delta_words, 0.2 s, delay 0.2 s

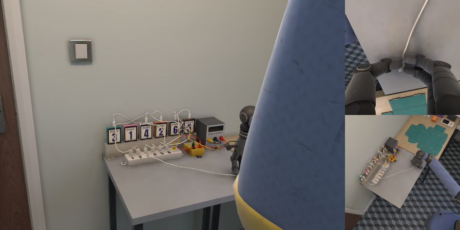R 299 594 1041, 0 100 6, -15 -6 99, 0, tips 0 -12 158, 15 10 160, -15 12 161. Base. Camera 602, 1 31 95, 100 -4 0

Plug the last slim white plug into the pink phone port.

R left 13 down 3 away 3 tipaway 7 cw 13 tipleft 1 close 1t500507496i500494496m500491495 B500500500
